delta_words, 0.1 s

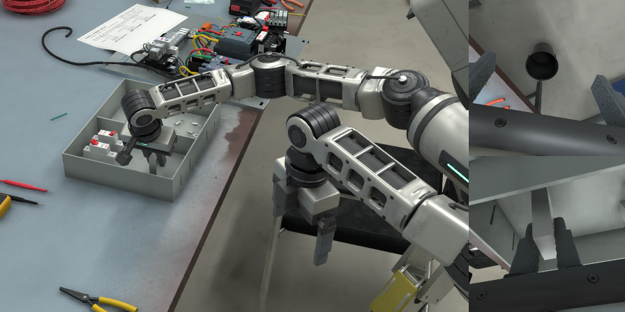R -141 1011 1237, 11 93 36, -95 0 30, 18. L 133 789 791, 0 100 0, 48 0 -87, 110. Camera 1825, 2 63 78, 100 -4 0

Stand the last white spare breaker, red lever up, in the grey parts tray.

R right 0 tipaway 0 open 20 L right 0
